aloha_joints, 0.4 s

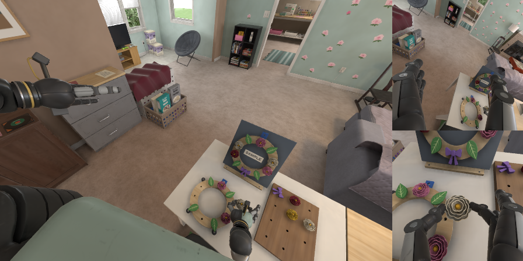R joints 0 28 -77 106 72 -44 103, 390 -119 92, 75 -7 -65, -4 -100 6, 42, tips 0 -31 144, 23 78 145, 0 29 146, -23 79 145. L joints 107 130 -71 141 -52 15 -146, 395 448 616, 88 -21 -42, -6 -94 34, 126, tips 0 76 145, 23 -74 147, 0 -74 147, -23 -74 147. Torso joints 911. Base. Camera 125 29 862, 64 23 -73, 34 -94 0
[1.860, 2.271, -1.234, 2.456, -0.905, 0.264, -2.552, 1.00, 0.000, 0.076, 0.145, 0.023, -0.074, 0.147, 0.000, -0.074, 0.147, -0.023, -0.074, 0.147, -0.002, 0.496, -1.351, 1.849, 1.250, -0.769, 1.800, 0.33, 0.000, -0.031, 0.144, 0.023, 0.078, 0.145, 0.000, 0.029, 0.146, -0.023, 0.079, 0.145, 0.911, 0.000, 0.000, 0.000]

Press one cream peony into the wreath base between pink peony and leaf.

[1.861, 2.271, -1.232, 2.457, -0.906, 0.264, -2.550, 1.00, 0.000, 0.076, 0.145, 0.023, -0.074, 0.147, 0.000, -0.074, 0.147, -0.023, -0.074, 0.147, -0.012, 0.452, -1.387, 1.786, 1.196, -0.721, 1.811, 0.21, 0.000, 0.003, 0.131, 0.023, 0.079, 0.145, 0.000, -0.020, 0.121, -0.023, 0.078, 0.145, 0.911, 0.000, 0.000, 0.000]
